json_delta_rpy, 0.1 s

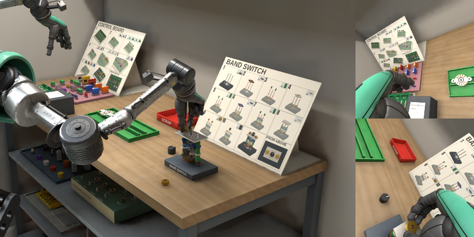R 349 -617 974, -1 0 -100, 99 11 -1, 18, tips 17 31 124, 24 63 124, 6 64 125, -10 40 61, -21 40 55. L 506 -67 1127, 0 0 -100, -100 0 0, 96, tips 15 12 123, 21 -106 124, 4 -106 125, -13 -107 122, -28 -104 102. Base. Camera -989 -1151 1525, 87 36 -34, 39 -92 1

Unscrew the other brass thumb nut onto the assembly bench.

{"right": {"position": {"x": 0.5, "y": 0.4, "z": -0.5}, "rotation": {"roll": -0.1, "pitch": -0.1, "yaw": -12.0}, "grip": 0.23}}
